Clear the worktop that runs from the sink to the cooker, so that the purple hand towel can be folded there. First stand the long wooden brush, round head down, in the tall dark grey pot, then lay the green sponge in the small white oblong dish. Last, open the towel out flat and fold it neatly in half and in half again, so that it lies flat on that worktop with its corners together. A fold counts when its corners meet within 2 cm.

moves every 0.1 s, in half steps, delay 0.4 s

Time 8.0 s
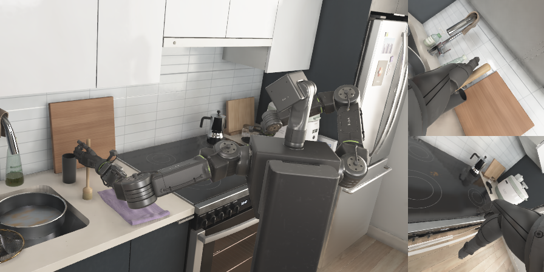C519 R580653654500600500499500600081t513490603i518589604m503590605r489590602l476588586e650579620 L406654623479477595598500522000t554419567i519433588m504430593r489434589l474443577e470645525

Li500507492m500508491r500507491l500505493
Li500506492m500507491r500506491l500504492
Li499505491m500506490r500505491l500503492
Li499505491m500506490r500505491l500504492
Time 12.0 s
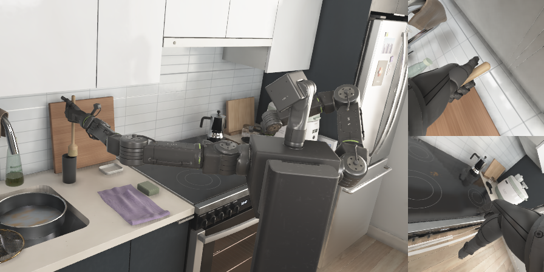C519 R580653654500600500499500600081t513490603i518589604m503590605r489590602l476588586e650578620 L379620653473476593596500528000t554418565i518463560m504463556r490465551l476466547e459627559

hold
hold
R502500499 L500514493m500498494
L500530488l500499498
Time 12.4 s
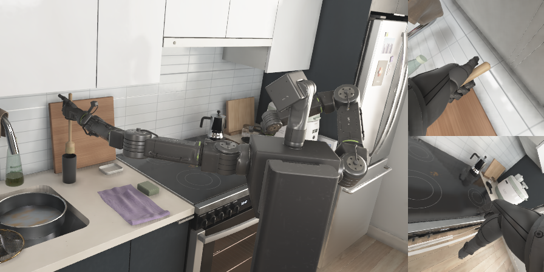C519 R580653654500600500499500600081t513490603i518589604m503590605r489590602l476588586e650578620 L375620658471476593595500530000t554418565i518463559m504463556r490466550l476466546e460625570

L499548487
L501562490
L501576495
L503592498
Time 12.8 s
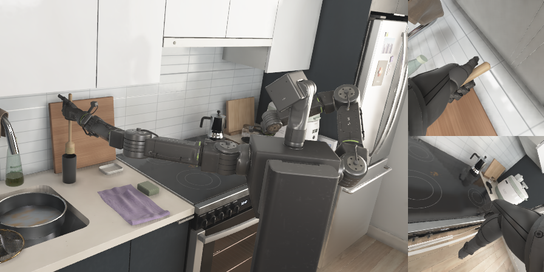C519 R580653654500600500499500600081t513490603i518589604m503590605r489590602l476588586e650578620 L375621658470476593595500530000t554418565i518463559m504463556r490466550l476466546e460625571

L503602498
L503606498
L503594498
L505576497m500498495r500498496l500499498
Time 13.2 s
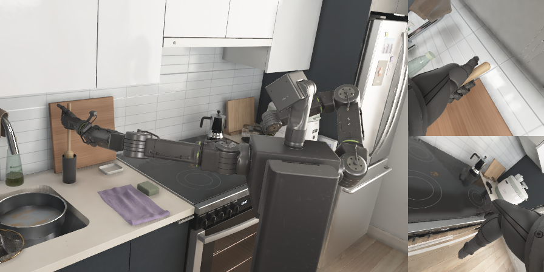C519 R580653654500600500499500600081t513490603i518589604m503590605r489590602l476588586e650578620 L374631657470476593595500530000t554418565i518463559m504463556r490466550l476466546e460627572

L505546497i500498504m500499505r500499506l500499506
Li500486521m500487526r500489527l499491522
Li501475526m500469535r499475535l498480527
L503498498i501475521m500470528r499470529l497479522
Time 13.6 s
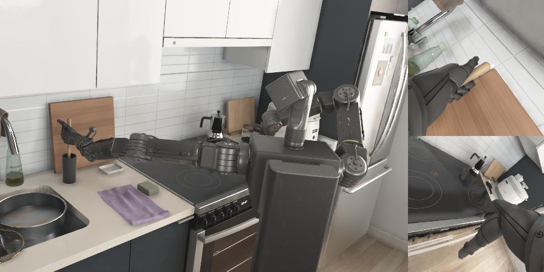C519 R580653654500600500499500600081t513490603i518589604m503590605r489590602l476588586e650578620 L374647657471476593595500530000t554418565i518463559m504463556r490466550l476466546e462633579

hold
Li500490503m500490503r499488504l499492503
hold
Li500497500
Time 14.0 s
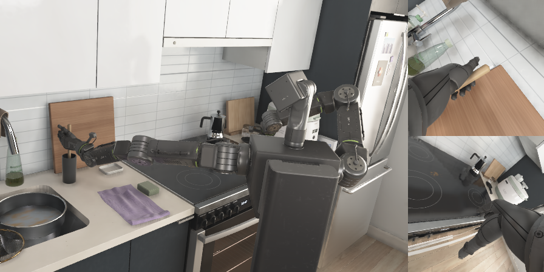C519 R580653654500600500499500600081t513490603i518589604m503590605r489590602l476588586e650578620 L374652657471476593595500530000t554419567i519447583m504446587r490452581l475455571e464636582

hold
hold
hold
hold
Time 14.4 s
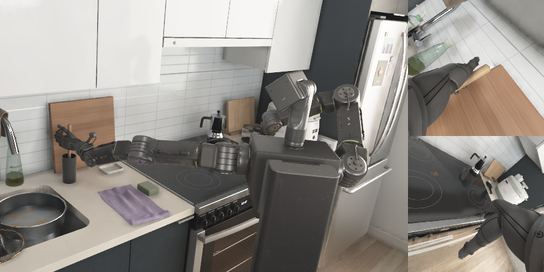C519 R580653654500600500499500600081t513490603i518589604m503590605r489590602l476588586e650578620 L374652657470477593595500530000t554419567i519433588m504430593r489434589l474443576e464636582

hold
L504496495
hold
hold
L505496497
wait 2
L500502469
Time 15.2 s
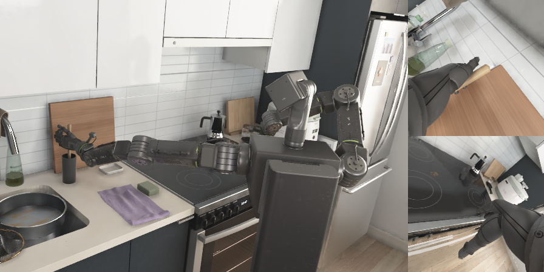C519 R580653654500600500499500600081t513490603i518589604m503590605r489590602l476588586e650578620 L374652657470477593595500530000t554419567i519433588m504430593r489434589l474443576e464636582

L498510438
L499518401497500502500
L508524381493502504500
L527524393484506512500
L550520421473512521500
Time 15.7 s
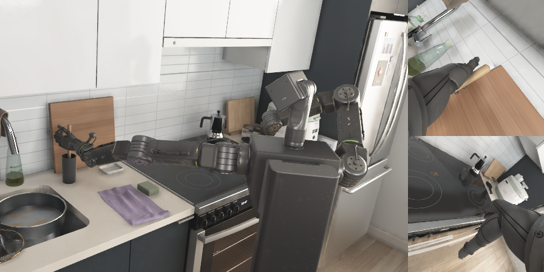C519 R580653654500600500499500600081t513490603i518589604m503590605r489590602l476588586e650578620 L374652655470476593595500531000t554419567i519433588m504430593r489434589l474443576e464636582

L567516453465514528500e496474419
L576514471462516530500e501480425
L578512482460516531500e504484432
L576512487461516533500e505484439
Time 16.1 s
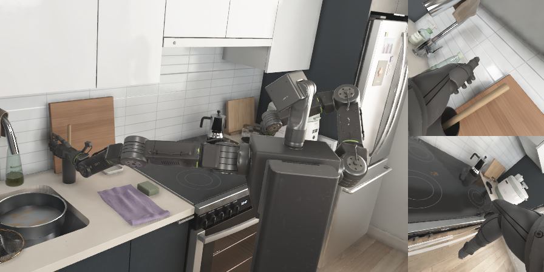C519 R580653654500600500499500600081t513490603i518589604m503590605r489590602l476588586e650578620 L375657638472480594595505529000t554419567i519433588m504430593r489434589l474443576e460632567

L575512490461516533500
L575514493461518533500
L572512496460518531500
L573512498458518532500
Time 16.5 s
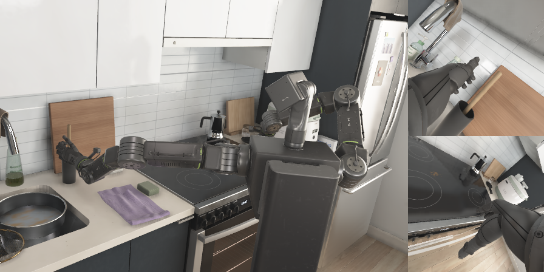C519 R580653654500600500499500600081t513490603i518589604m503590605r489590602l476588586e650579620 L387660634481496598595525519000t554419567i519433588m504430593r489434589l474443576e459627554

L573510501458518532500
L571512502457518530500
L570512505459518529500
L570512505459518529500
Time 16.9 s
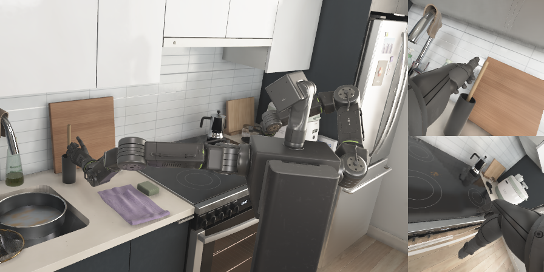C519 R580653654500600500499500600081t513490603i518589604m503590605r489590602l476588586e650579620 L398663633489515598590543504000t554419567i519433588m504430593r489434589l474443576e460625546

L570512505458520527500
L570512507460522526500
L568512508459522525500
L568514508459522525500
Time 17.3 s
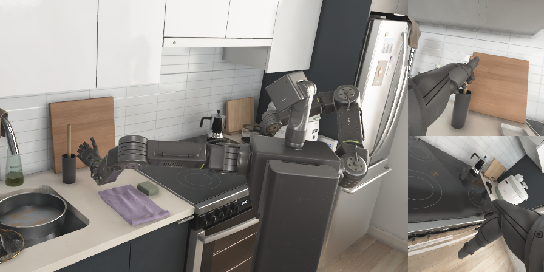C519 R580653654500600500499500600081t513490603i518589604m503590605r489590602l476588586e650579620 L409665633493535593582556485000t554419567i519433588m504430593r489434589l474443576e462621540

L566514509460524522500e506482487
L566514509460526522500
L564512510461526521500
L564514510460528519500
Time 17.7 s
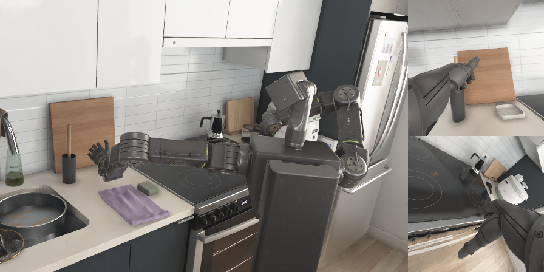C519 R580653654500600500499500600081t513490603i518589604m503590605r489590602l476588586e650579620 L420668634496554584570561463000t554419567i519433588m504430593r489434589l474443576e463617536

L563514511460530519500
L561512512462532518500
L560514511464532517500
L558514512465534516500e499502505
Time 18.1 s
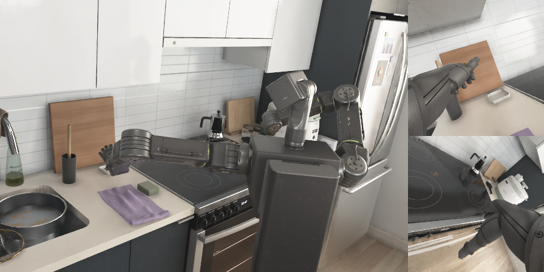C519 R580653654500600500499500600081t513490603i518589604m503590605r489590602l476588586e649578620 L430672636499571570556558442000t554419567i519433588m504430593r489434589l474443576e464613534

L556516511464536514500e495544487
L553514510466538513500e494574483
L553514510469540514500
L553514510472542512500
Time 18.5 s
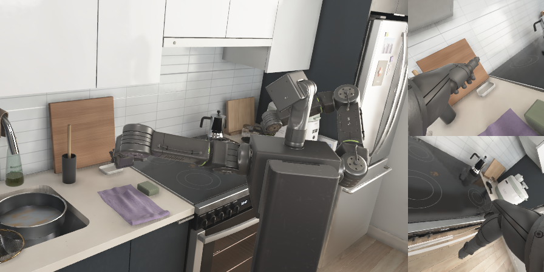C519 R580653654500600500499500600081t513490603i518589604m503590605r489590602l476588586e649578620 L439675637501584554539549422000t554419567i519433588m504430593r489434589l474443576e465609535

L550514510474544511500
L547512509474544511500
L544512507476546510500
L543512505480548510500
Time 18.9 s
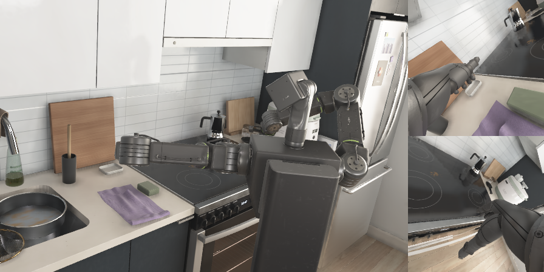C519 R580653654500600500499500600081t513490603i518589604m503590605r489590602l476588586e649578620 L447678638503593537518536408000t554419567i519433588m504430593r489434589l474443576e464617533

L539514502482548509500
L537514503484548508500
L534514503484548508500
L533512501486550508500
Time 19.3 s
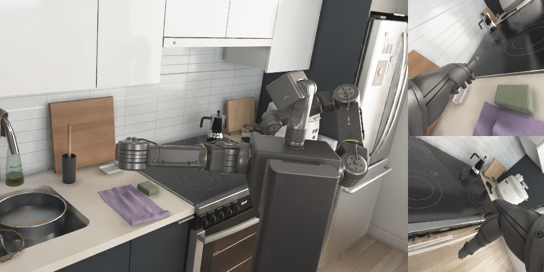C519 R580653654500600500499500600081t513490603i518589604m503590605r489590602l476588586e649578620 L454680639505597522493522403000t554419567i519433588m504430593r489434589l474443576e463622537

L531512500491550508500
L529512499492550507500
L527512498494550506500
L526510496494548506500
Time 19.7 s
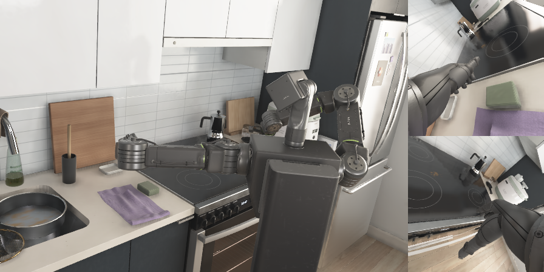C519 R580653654500600500499500600081t513490603i518589604m503590605r489590602l476588586e649578620 L460683640505599512467513406000t554419567i519433588m504430593r489434589l474443576e461624542

L522508498494542506500
L518506499496532505500
hold
L506500499498510501500
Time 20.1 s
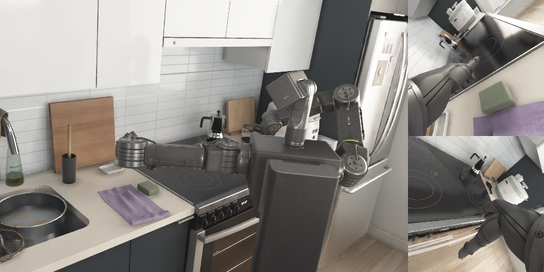C519 R580653654500600500499500600081t513490603i518589604m503590605r489590602l476588586e649578620 L464685640503600506442507419000t554419567i519433588m504430593r489434589l474443576e460625548

hold
hold
hold
hold
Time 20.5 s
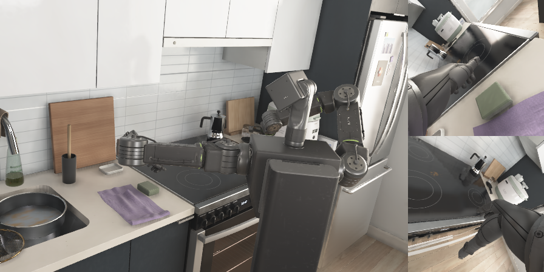C519 R580653654500600500499500600081t513490603i518589604m503590605r489590602l476588586e649578620 L466687640502600504429504429000t554419567i519433588m504430593r489434589l474443576e460625553

hold
hold
L501500497
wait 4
Lt506508505i500498505m500499501
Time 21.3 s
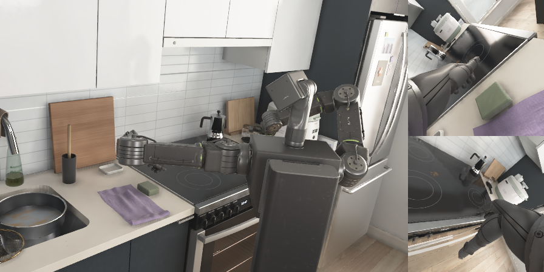C519 R580653654500600500499500600081t513490603i518589604m503590605r489590602l476588586e649578620 L466687640502600503428503431000t554419567i519433588m504430593r489434589l474443576e460626554

Lt510532521i499491514m500495505r500497504l500498503
Lt496558534i499483516m500490509r500489510l501491509
Lt464575532i499482509m500485510r501482512l502479511
Lt453559519i499490502m500486507r501484508l503474506
Lt464539503i499496500r501488503l502480500
hold
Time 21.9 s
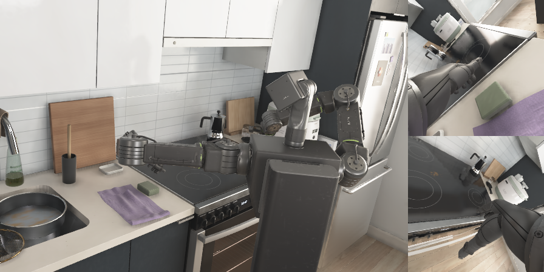C519 R580653654500600500499500600081t513490603i518589604m503590605r489590602l476588586e649578620 L466687640502600503428503431000t560429573i519429595m504428595r489433590l474442577e460626554

Lt491508498r500497500
L503500498t495496501i500502501m500503500r500504500l501501501
L503516498500498500500t497496501i500505501m500505500r500505500l501503502
L505534497500496500500t499494501r500505500
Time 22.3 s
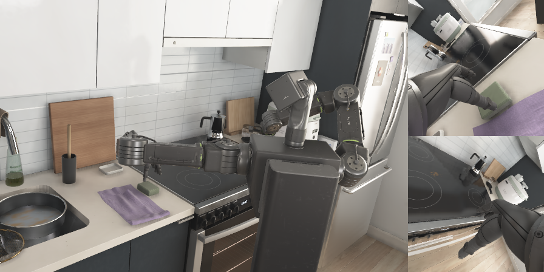C519 R580653654500600500499500600081t513490603i518589604m503590605r489590602l476588586e649578620 L466687640502600503428503431080t521503606i518411604m504411605r490413602l476414587e460626554

L504548495500494500500t499496500i500504500m500505500r500504500l500503502
L504552495t499498500i501500500m499500500l500503502
L502548496t500494501i500503500m500502500
L502540496t500499500i501500500m499500500
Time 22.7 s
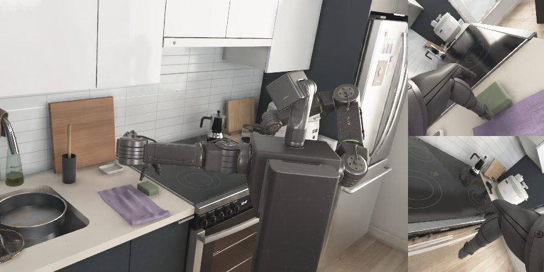C519 R580653654500600500499500600081t513490603i518589604m503590605r489590602l476588586e649578620 L466688640502600503428504430081t513507604i517414605m504413605r490414602l476414587e460626554

L502528496t500495501i500502500m500502500
Lt500502500i500499500m500502500
Lt500499500i500501500m500501500
Lt500502499m500502500r500503500l500502501
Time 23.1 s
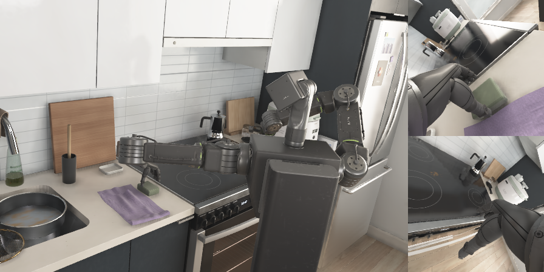C519 R580653654500600500499500600081t513490603i518589604m503590605r489590602l476588586e649578620 L466695639502600503430504429073t512502605i518418606m503416605r490418602l477418589e459626555

L502498499t500495499i500507500m500507500r500508500l500507502
Lt500491500i500510500m500512500r500512500l500511502
Lt500490500i500510500m500512500r500511500l500508501
Lt500498500i500499500m500500499r500504500l500501500
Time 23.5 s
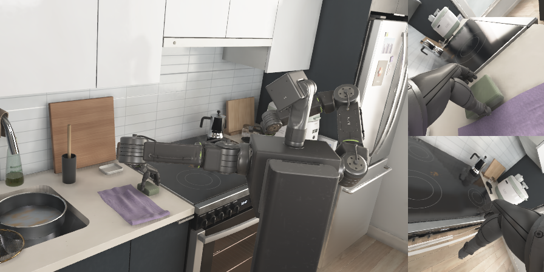C519 R580653654500600500499500600081t513490603i518589604m503590605r489590602l476588586e649578620 L466699639502600503430504429070t512501605i518419606m503418605r490418602l477419589e459626556

Lt500493500i500502500m500500499r500502500l500501500
Lt500488499i500505500m500502500r500502500
Lt500487499
Lt500489499i500506499m500504500r500504500l500502500
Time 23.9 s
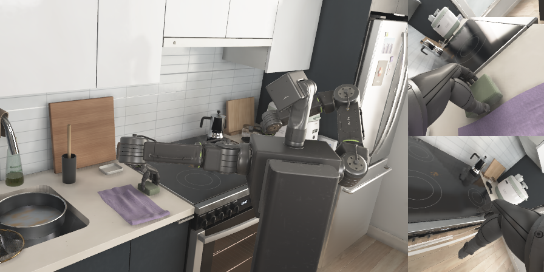C519 R580653654500600500499500600081t513490603i518589604m503590605r489590602l476588586e649578620 L466699639502600503430504429053t513494605i518428606m503428605r490429602l477429592e459626557

Lt501489498i500507499m500506499r500506500l500504500
Lt501490498i500507499m500506499r500506500l500505500
Lt500493499m500505500r500506500l500505500
Lt500496500r500505500l500504500
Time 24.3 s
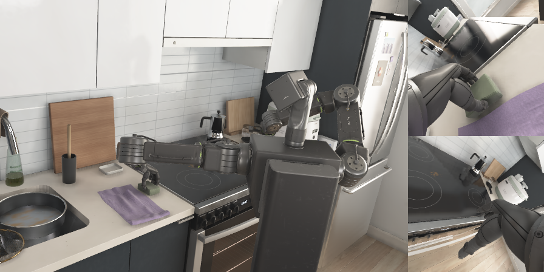C519 R580653654500600500499500600081t513490603i518589604m503590605r489590602l476588586e649578620 L466699639502600503430504429046t513488605i518430606m503429605r490431602l477430592e459626557

Lt500498500i500503500l500503500
Lr500504500
Lt500497500
L501482497t499498500i500502500l500501500
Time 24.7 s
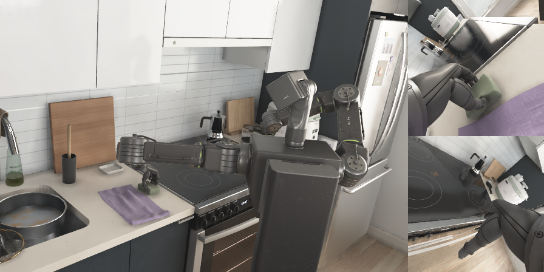C519 R580653654500600500499500600081t513490603i518589604m503590605r489590602l476588586e649578620 L466699639502600503430504429037t513483604i518434605m503434605r490436602l477435592e459626557

L502456499
L492434507501490502500
L477426521503478501500t500497500i500501500
L461440533503464501500
L449464542504456500500
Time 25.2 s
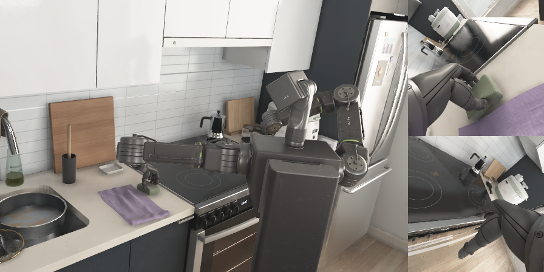C519 R580653654500600500499500600081t513490603i518589604m503590605r489590602l476588586e649578620 L466698639502600503430503429040t513487605i518434605m503435605r490439603l477439592e459626557

L443486548504452500500
L442498551504450500500
L440500552503448501500
L440502552503448501500
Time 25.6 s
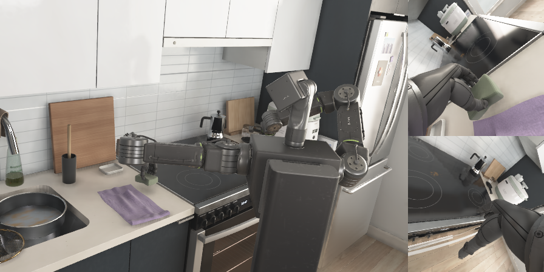C519 R580653654500600500499500600081t513490603i518589604m503590605r489590602l476588586e649578620 L462688643501600504439504421041t513488605i518434605m503435605r490439603l477439592e459625554

L440502552505448501500
L441502549505448501500
L442502551505448501500
L440502552505448501500
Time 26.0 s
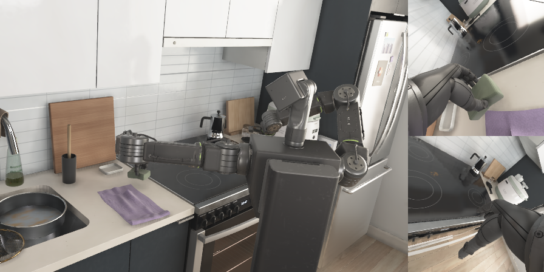C519 R580653654500600500499500600081t513490603i518589604m503590605r489590602l476588586e649578620 L453688651500600506463505407041t513488605i518434605m503435605r490439603l477439592e459626558

L440502552504448502500
L440502552504448502500
L442502551504448502500
L442502551505448501500
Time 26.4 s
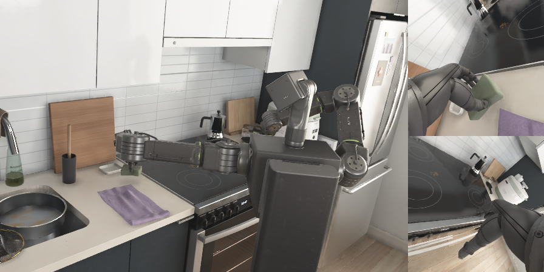C519 R580653654500600500499500600081t513490603i518589604m503590605r489590602l476588586e649578620 L444688658499600507487507401041t513488605i518434605m503435605r490439603l477439592e459626564

L442502551505448501500
L440502552504448502500
L440502552504448502500
L442502551504448502500
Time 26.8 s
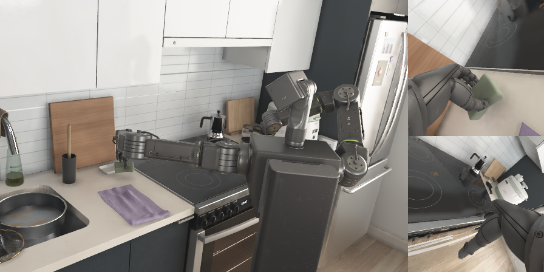C519 R580653654500600500499500600081t513490603i518589604m503590605r489590602l476588586e649578620 L433689668496600508518509402041t513488605i518434605m503435605r490439603l477439592e460628572

L448502545504454502500
L459502536504462502500
L472500524501474502500
L487498513
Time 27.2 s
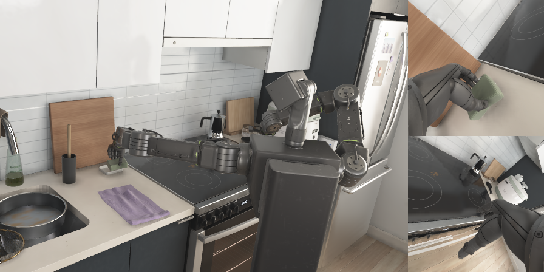C519 R580653654500600500499500600081t513490603i518589604m503590605r489590602l476588586e649578620 L423689677494599509545511411041t513488605i518434605m503435605r490439603l477439592e463630583

hold
L502498499501498502500
hold
hold
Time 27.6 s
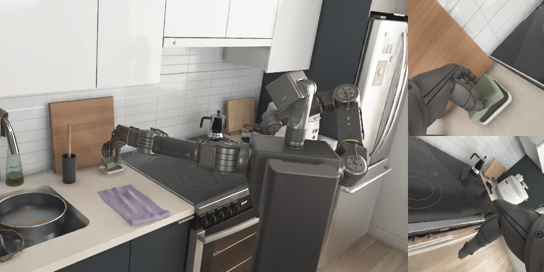C519 R580653654500600500499500600081t513490603i518589604m503590605r489590602l476588586e649578620 L416690683492599509562512422041t513488605i518434605m503435605r490439603l477439592e469632595

hold
hold
hold
hold
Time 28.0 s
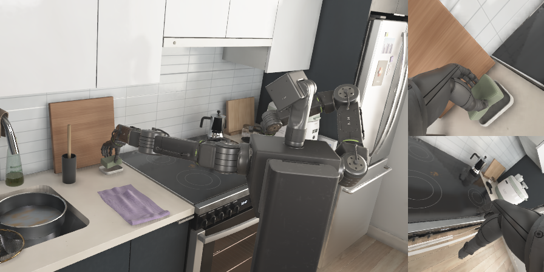C519 R580653654500600500499500600081t513490603i518589604m503590605r489590602l476588586e649578620 L416690683492599509563512423041t513488605i518434605m503435605r490439603l477439592e470633597

L504494495
hold
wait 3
L505514497
L505530497
